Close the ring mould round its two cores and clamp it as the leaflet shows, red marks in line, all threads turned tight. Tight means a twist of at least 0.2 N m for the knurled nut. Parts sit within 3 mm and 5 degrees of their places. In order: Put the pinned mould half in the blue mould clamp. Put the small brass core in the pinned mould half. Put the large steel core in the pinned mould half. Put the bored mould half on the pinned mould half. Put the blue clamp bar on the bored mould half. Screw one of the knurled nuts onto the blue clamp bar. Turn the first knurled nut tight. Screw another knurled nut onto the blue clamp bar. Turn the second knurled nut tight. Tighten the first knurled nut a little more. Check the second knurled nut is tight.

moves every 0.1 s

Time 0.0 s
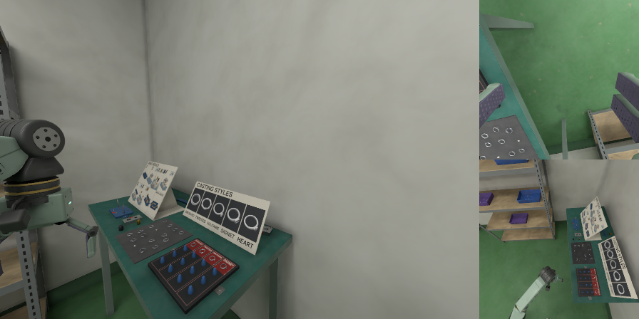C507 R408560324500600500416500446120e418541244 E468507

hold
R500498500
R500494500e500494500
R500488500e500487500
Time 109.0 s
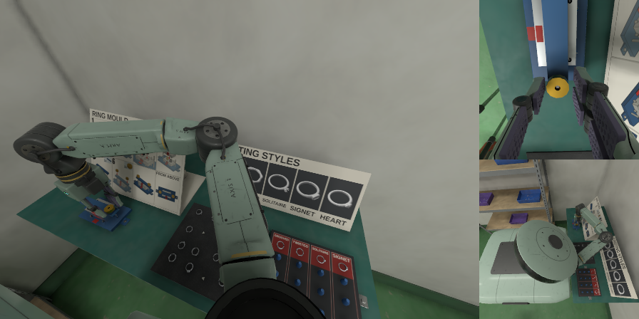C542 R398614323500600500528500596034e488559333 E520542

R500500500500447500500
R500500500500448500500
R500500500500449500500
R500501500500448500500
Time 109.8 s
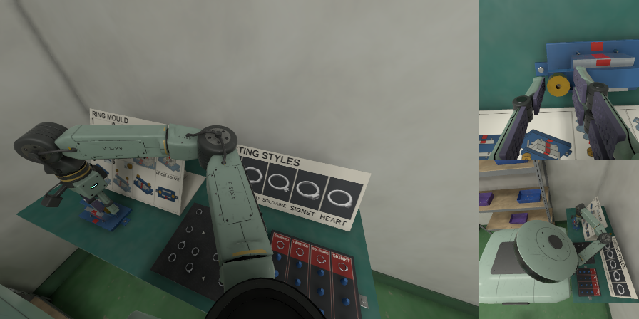C542 R398614323500600500404500528034e487565334 E520542

R500500500500448500500
R500500500501449500500
R500500500500448500500
R500500500500448500500
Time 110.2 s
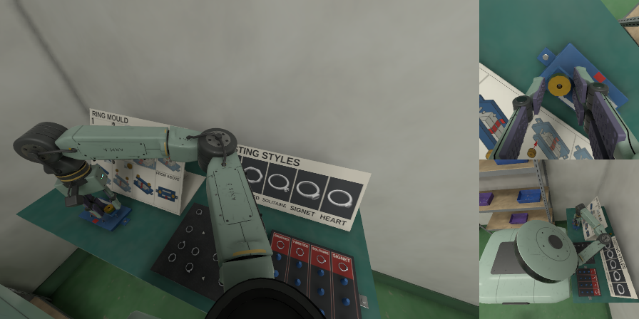C542 R398614323500600500412500453034e487568334 E520542

R500500500500448500500
R500500500500448500500
R500500500500449500500
R500500500501458500500
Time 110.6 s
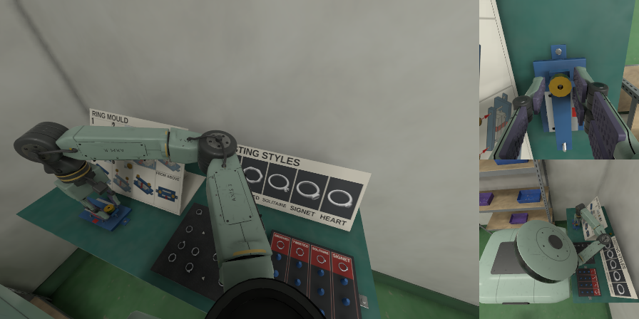C542 R398614323500600500467500406034e487569334 E520542

R500500500501468500500
R500500500500482500500
hold
hold
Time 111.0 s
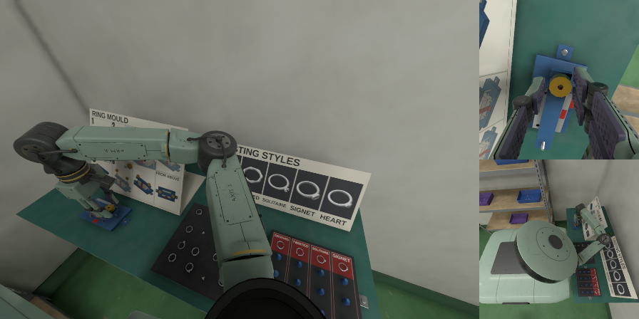C542 R398614323500600500489500401034e487570334 E520542

R500500500500512500466e498503500
R500500500500526500500
R500501500500539500500
R500500500500548500500
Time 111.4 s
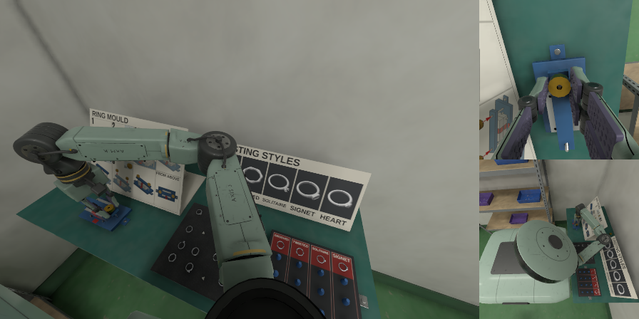C542 R398614323500600500448500415026e487570334 E520542

R500500501500553500500
R500500501500554500500
R500500501500554500500
R500500501500553500500
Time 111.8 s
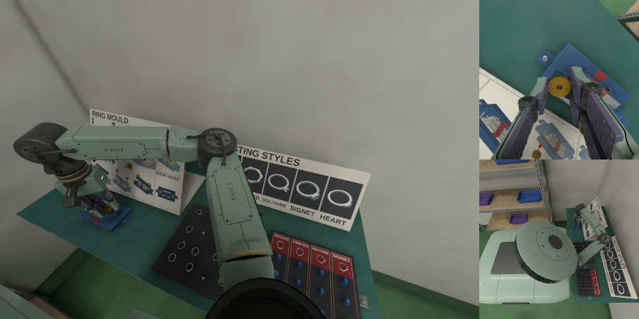C542 R398614323500600500403500477025e487567334 E520542

R500500501500553500500e501498500
R500500501500554500500
R500500501500554500500
R499500501501554500500
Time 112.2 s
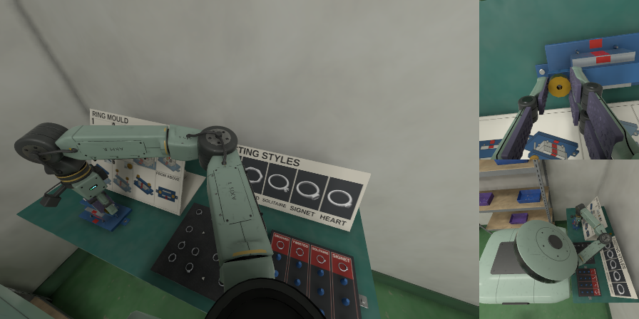C542 R398615323500600500416500554025e487566334 E520542

R499500501501553500500
R499500501500553500500
R499500501500553500500
R499500501500553500500
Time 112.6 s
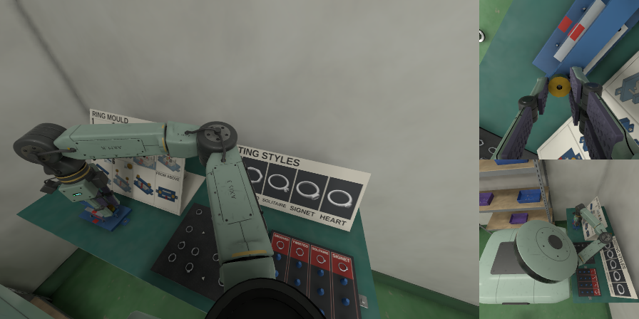C542 R398615323500600500480500598025e488563333 E520542

R499499502500553500500
R499499502500553500500
R499499502501553500500
R500499502501553500500e501495499
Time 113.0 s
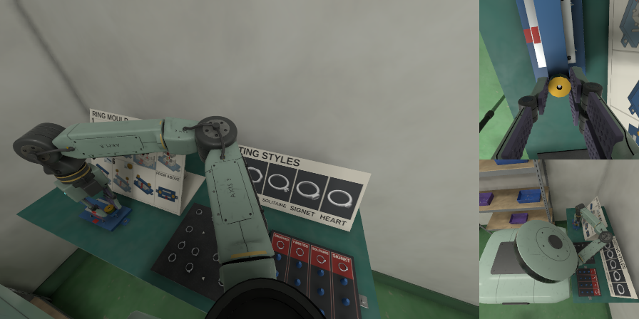C542 R398615323500600499556500583025e488559332 E520542

R500499502501553500500
R500499502501553500500
R500499502501553500500
R500499502501553500500
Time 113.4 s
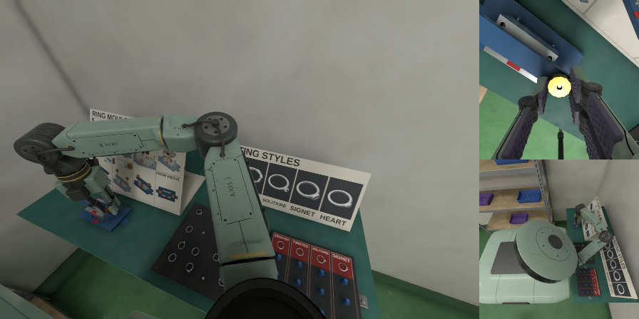C542 R398615323500600499598500518025e488556332 E520542

R500499502501553500500
R500499502501551500500
R500499502501544500500
R501499502501533500500
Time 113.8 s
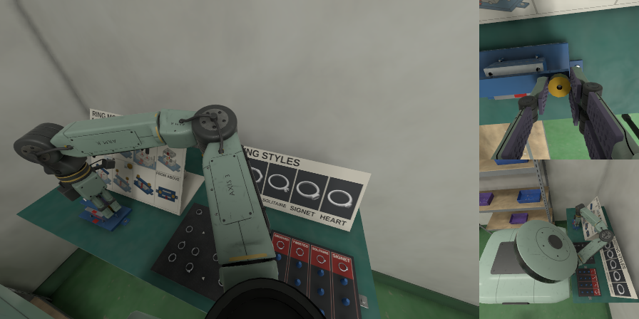C542 R398615323500600500587500451025e489551330 E520542

R501499502501518499500
hold
hold
R501499502500500500510
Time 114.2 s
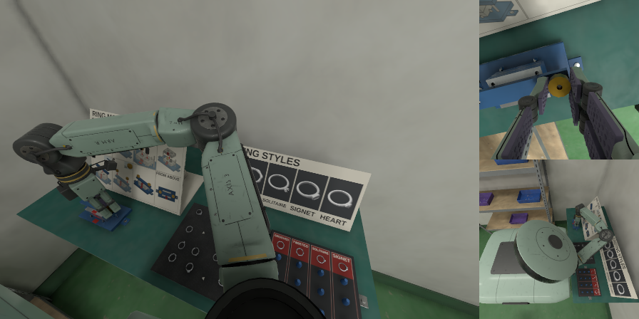C542 R398615323500600500582500442025e488550330 E520542

R501499502500500500509
R500499501
hold
hold
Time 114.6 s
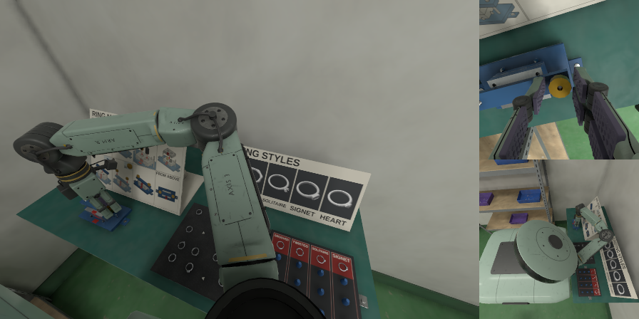C542 R398614323500600500582500442034e489550330 E520542

hold
R501489501500499500500
R502477502500498500513
R507464508500494500500e507499501
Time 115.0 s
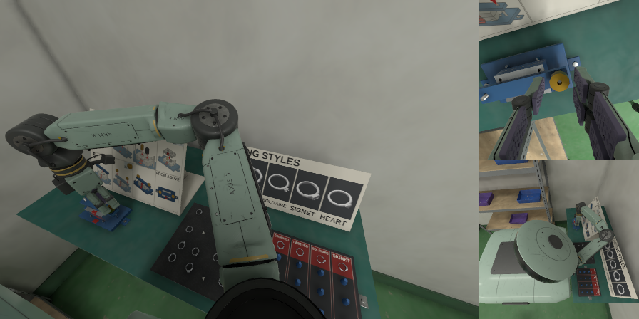C542 R399607324500600500583500445038e489548329 E520542

R514457515500490500500e511500502
R519456521500486500500e515493500
R522455523500484500500
R523457524500483499500
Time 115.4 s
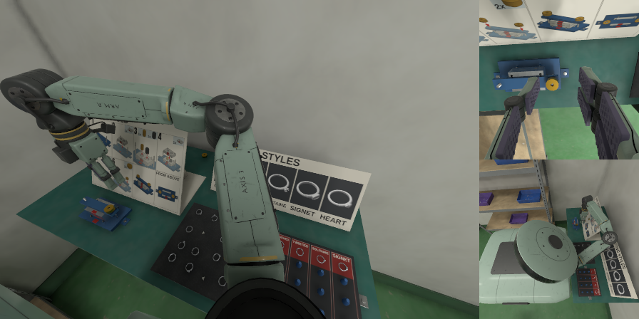C542 R407588333499600500593501463047e495545329 E520542

R523457524500483499500
R522457524500483500500
R523456525501482500500
R523459525501482499500
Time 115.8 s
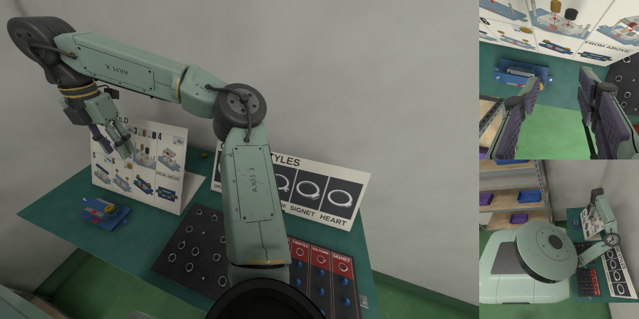C542 R417569344499600500599501489047e501540327 E520542

R523462526500482499500
R523469527500482499500
R522476528500482500500
R521482529500481500500
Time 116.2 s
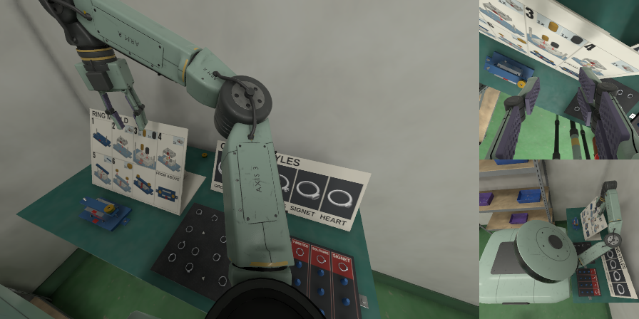C542 R427556356499600499599501516047e502536326 E520542

R521487529501481500500e503492496
R521491529501481499500e504490495
R520495529501482499500e502493496
R520499531501481500500e501498499
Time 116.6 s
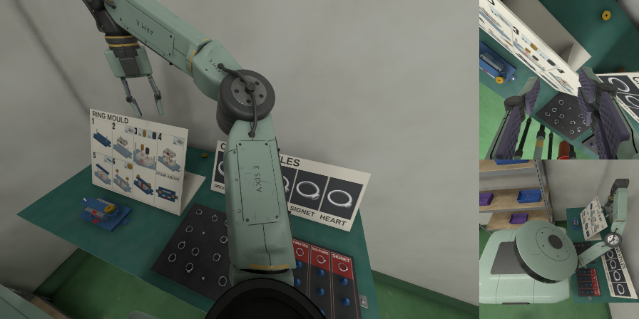C542 R436553368500600500590500543047e503533324 E520542

R520502531500481500500e500501500
R520504531500481500500e498503502
R519506530501481500500e497504502
R520508531501481500500e495506503
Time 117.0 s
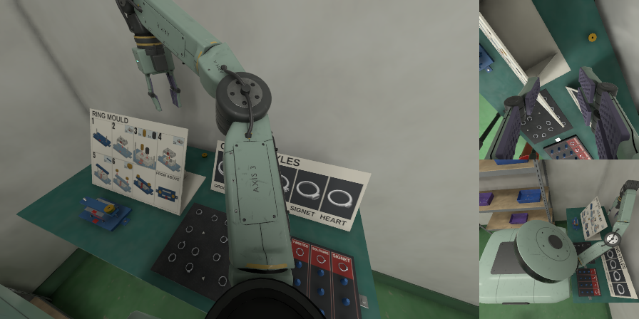C542 R445555381500600500574501567047e502534325 E520542

R519509530501481500500e494507504
R519513531501481499500
R519518530501482499500
R518526530500482500500
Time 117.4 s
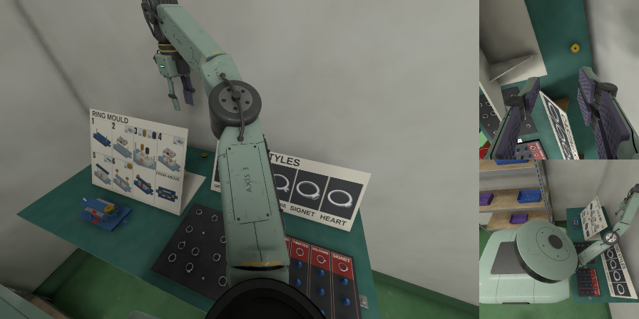C542 R453561395500600500553500585047e499538326 E520542

R517535528500482500500
R514543523501486500500
R510549516501491500500
R505552509501495500500
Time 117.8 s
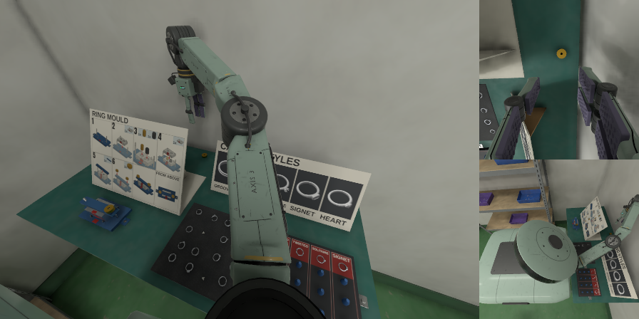C542 R458581403500600500537500593047e503547331 E520542

R502554504
R501554501
R500553500
R500551499
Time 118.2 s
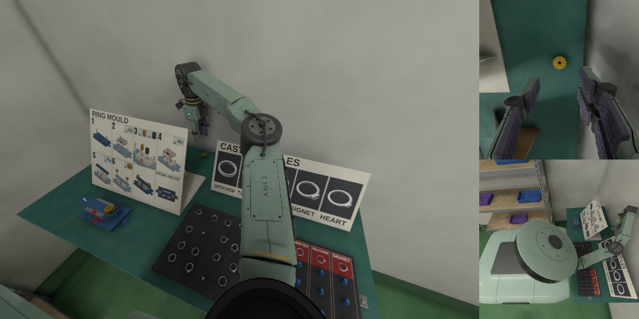C542 R459604404500600500536500593047e514558334 E520542

R500545499
R500534500
R499524500
R500513500
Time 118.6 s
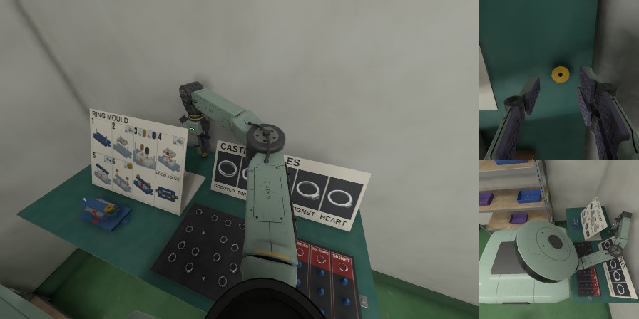C542 R459618404500600500536500593047e517566335 E520542

hold
hold
hold
R500506501
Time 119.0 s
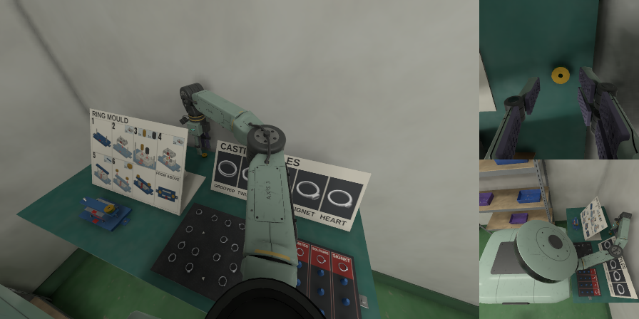C542 R459619404500600500536500593047e518566335 E520542

R501513501
R501518501
R501519501
R500516500
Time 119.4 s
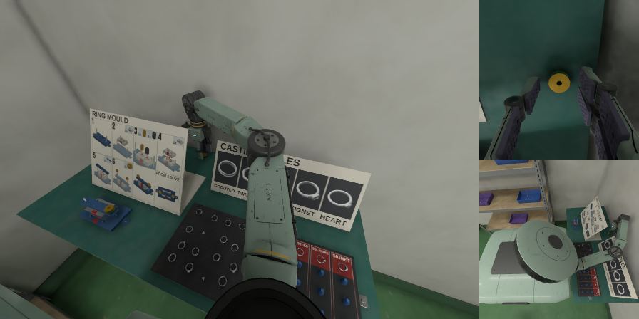C542 R459626404500600500536500593047e518570336 E520542

R500511500
R500505500500499500500
hold
hold
R499500500500500500460
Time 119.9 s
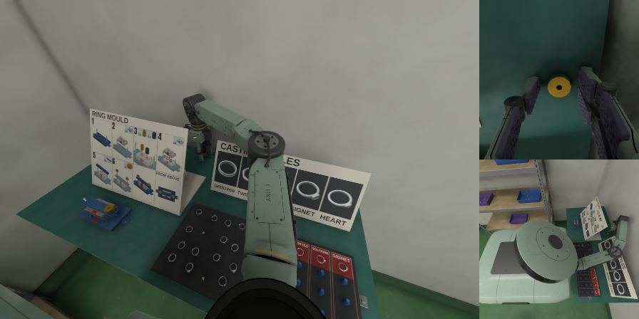C542 R459628404500600500535500594047e519571336 E520542

R500500500500500500460
R500500500500500500460
R500500500500500500460
R500500500500500500465
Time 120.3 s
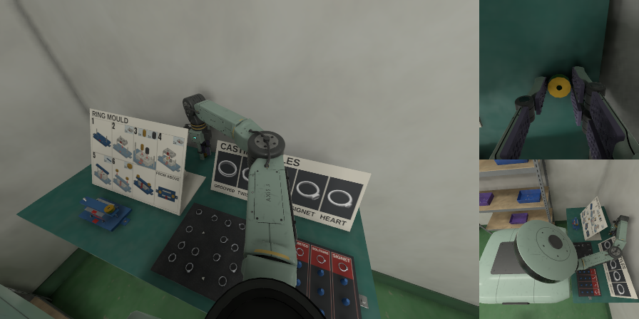C542 R459628404500600500535500594026e518571336 E520542

R500500500
hold
hold
hold
hold
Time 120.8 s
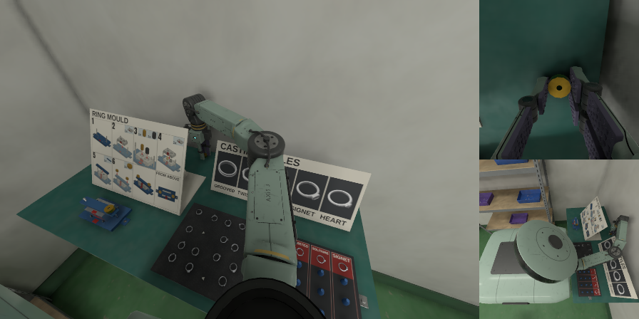C542 R459628404500600500535500594025e518571336 E520542

R500489500
R500476499
R500461496500497500500
R501451492500494500500
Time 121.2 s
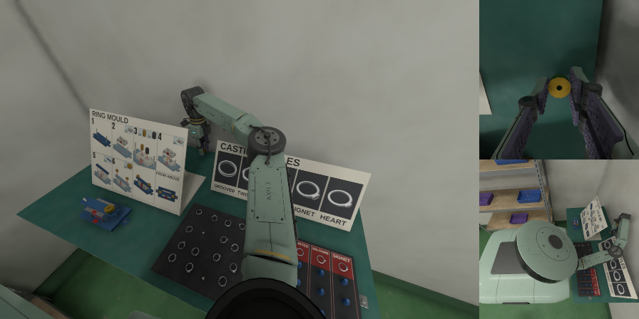C542 R459619403500600500534500594025e518566335 E520542

R502448486500491500500
R502449481499487500500
R502450479499485500500
R503450478499484500500
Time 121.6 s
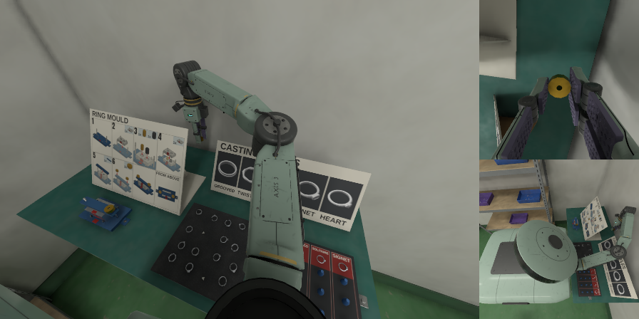C542 R460596396500600501517500599025e522555332 E520542

R503450477499484499500
R503451477499484499500
R502450477500484500500
R502451477500484500500
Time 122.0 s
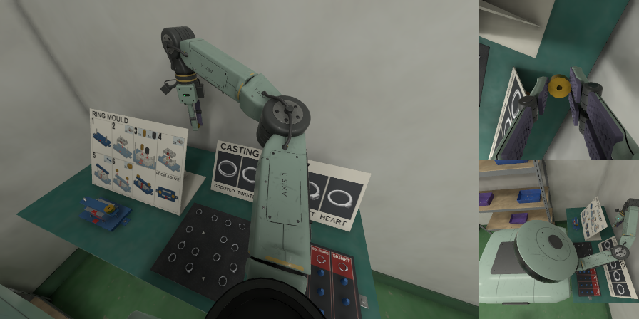C542 R461575386500600501493499600025e524545328 E520542

R500450475499482500500
R495453474499479500500
R484460471499471499500e487477489
R474469469500465499500e483477489
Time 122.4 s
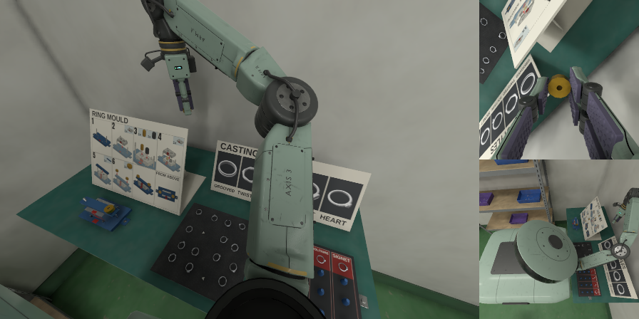C542 R458555374500600500459500591025e521535324 E520542

R464485470500463500500e480487496
R456499473499461500500e476499502
R453511477499462500500
R452516479500463500500
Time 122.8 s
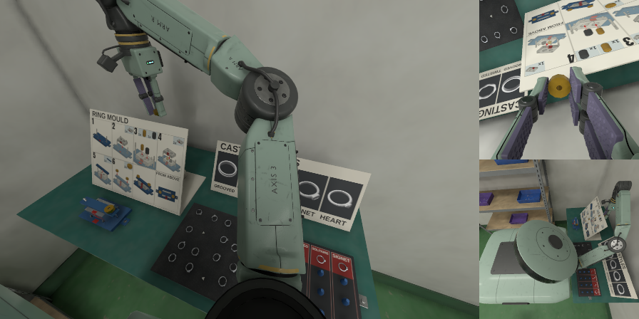C542 R440553362500600500416500554025e511533324 E520542

R453517480500464501500
R452518479500464501500
R453518480500465500500
R452519480500464500500
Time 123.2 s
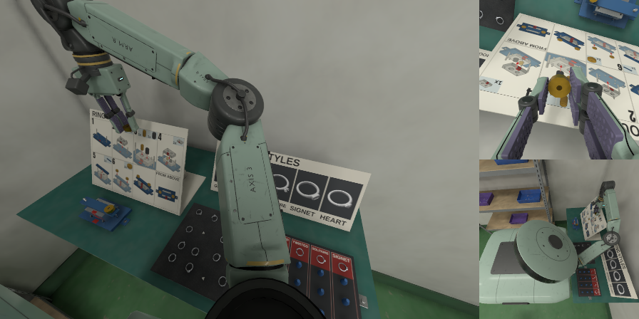C542 R420561354500600500400500503025e496538326 E520542

R453518480500465501500
R453517480500465501500
R452518479500464500500
R452518480501465500500
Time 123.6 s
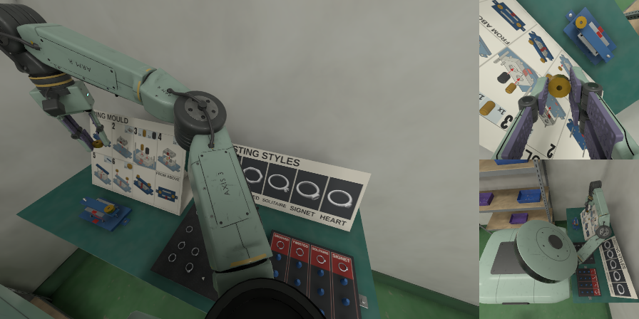C542 R399568345501600499412500452025e479543324 E520542

R452518480501464501500
R453519480500464501500
R457525482500467501500
R462532485501472501500
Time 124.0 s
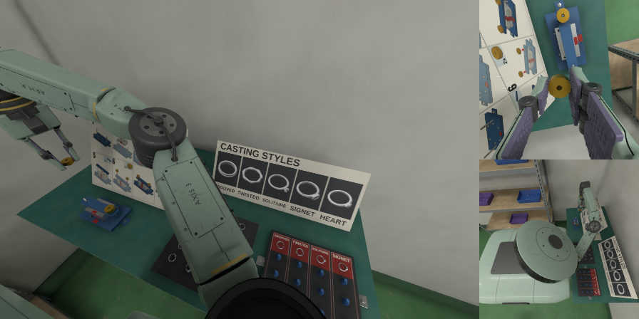C542 R379578336501600500449500414025e461548317 E520542

R474541490500480501500
R486548494500489501500
R495553498500495500500
R499550500
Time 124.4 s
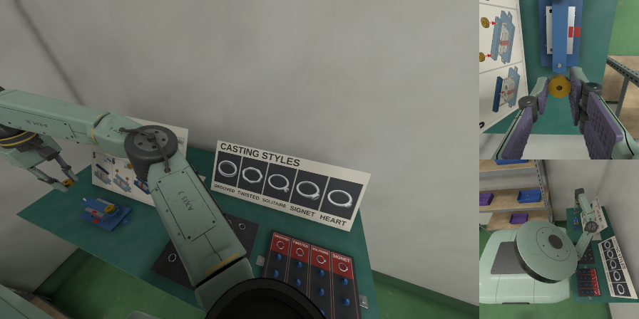C542 R371598333500600500468500405025e457558319 E520542

R500540501
R500526500
R501513500
R501504500
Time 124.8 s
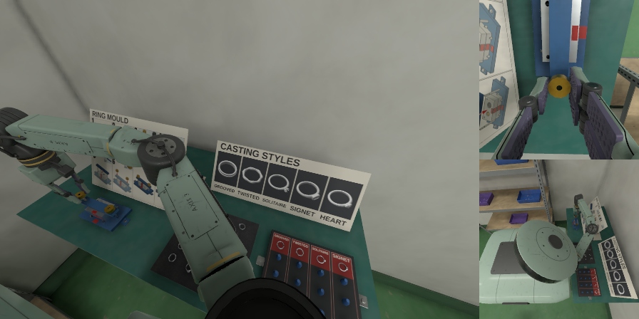C542 R371610333501600500468500405025e459564321 E520542

hold
hold
R499502500
R499504500
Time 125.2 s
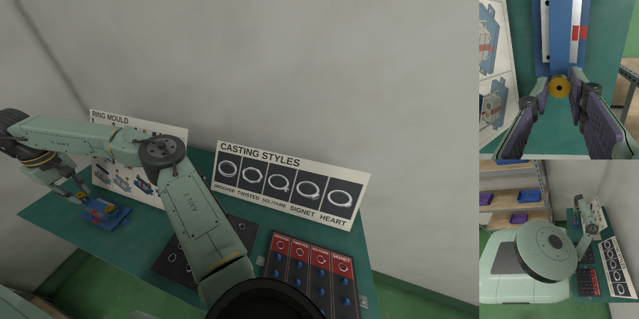C542 R371611333500600500468500405025e459564321 E520542

R500506500
R500506500
R500506500
R500505500
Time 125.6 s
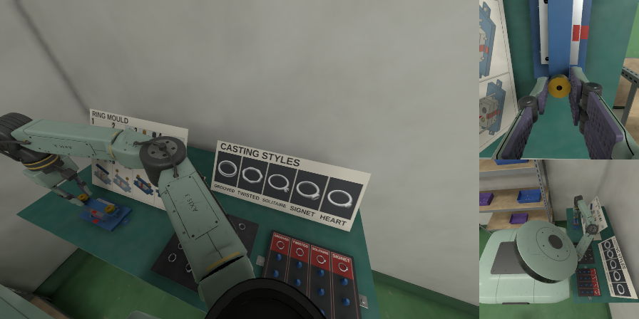C542 R371614333501600500468500405025e459566322 E520542

hold
R500501500500500501500
hold
hold
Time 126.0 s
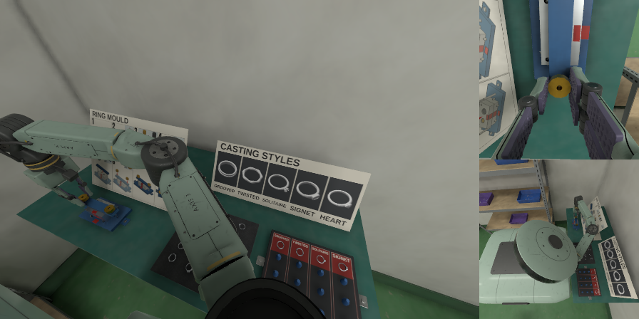C542 R371614333500600500468500405025e460566322 E520542

R499501500500512500500
R499501500500526500500
R499501500500539500500
R500501500500548500500
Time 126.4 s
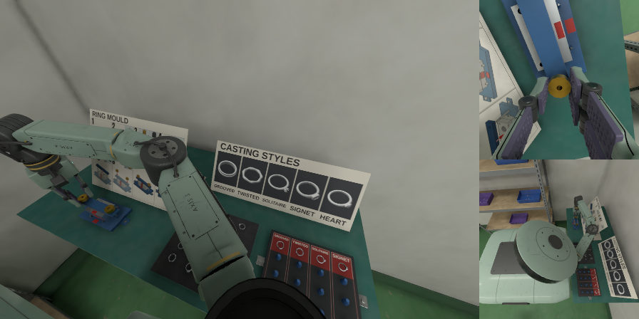C542 R371614333500600500431500428025e459566322 E520542

R499501500500552501500
R499501500500553501500
R499501500500554500500
R499501500500553500500
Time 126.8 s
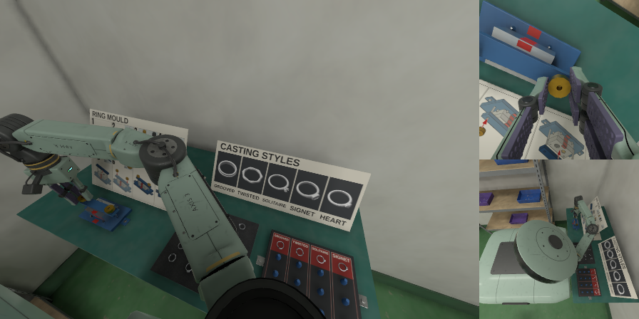C542 R371614333500600500400500498025e460565322 E520542

R499501500500553501500
R499500500500553501500
R499500500500552500500
R499500500501553500500
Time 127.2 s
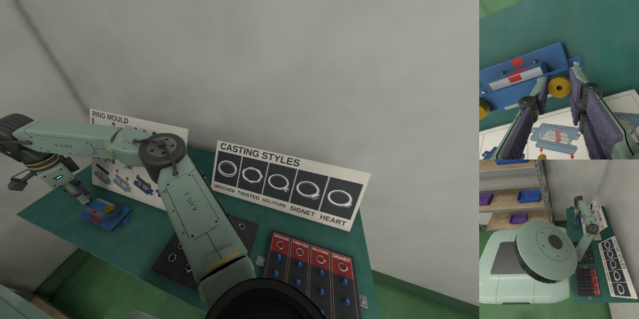C542 R371614333500600500429500570025e460564322 E520542

R499500500501553500500
R499500501500553500500
R499500501500553501500
R499500501501553501500
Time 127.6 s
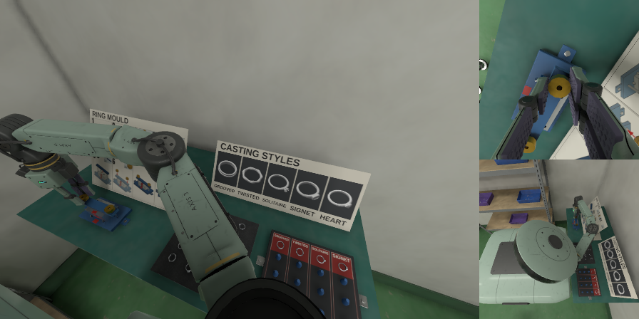C542 R371614333500600500499500600025e460562322 E520542

R499500501501553500500
R499500501500554500500
R499500501500554500500e500499499
R499500501501552500500
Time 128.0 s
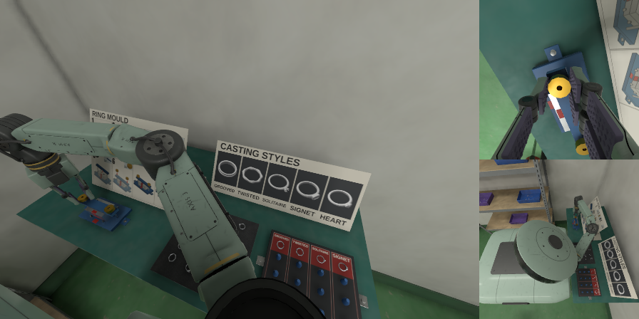C542 R371614333500600499571500570025e460561321 E520542

R500500501501553500500
R500500501501553500500
R500500501501554500500
R500500501500553500500
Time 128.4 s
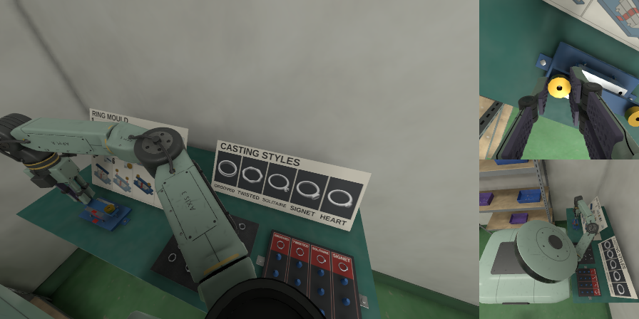C542 R371614333500600500600500499025e460560321 E520542

R500500501500553500500
R500500501501554500500
R500500500501552500500
R500500500500551500500
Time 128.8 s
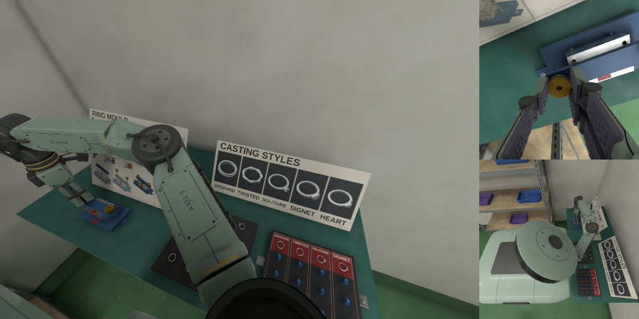C542 R371614333500600500569500428025e460558321 E520542

R500500500500543500500
R500500500500530500510
R500500500500505500509
R500500500500482500500
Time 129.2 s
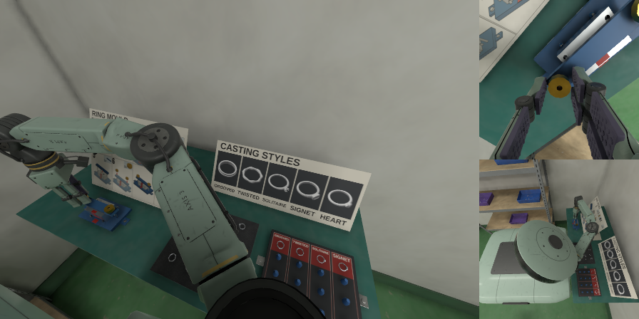C542 R371614333500600500547500412033e460557320 E520542

R500500500500463500500
R500500501500452500500
R500500500500447500500
R500500500500447500500
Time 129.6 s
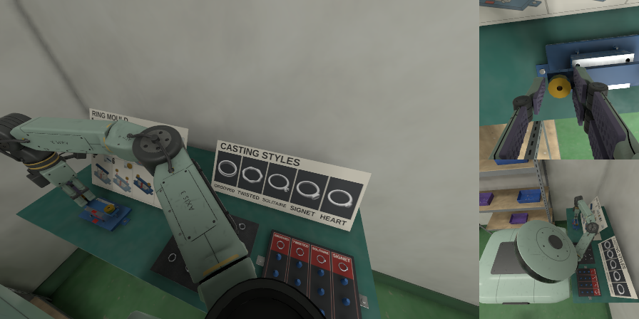C542 R371614333500600500593500464034e460558321 E520542

R500500500500448500500
R500500500500447500500
R500500500500447500500
R500500500500447500500
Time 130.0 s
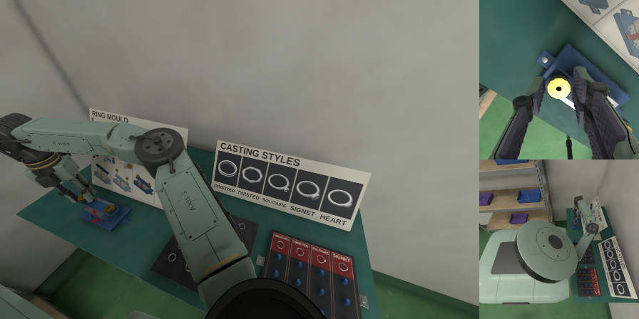C542 R371614333500600500591500541034e460560321 E520542

R500500499500447500500
R500500500500447500500
R500500500500448500500
R499500500500447500500
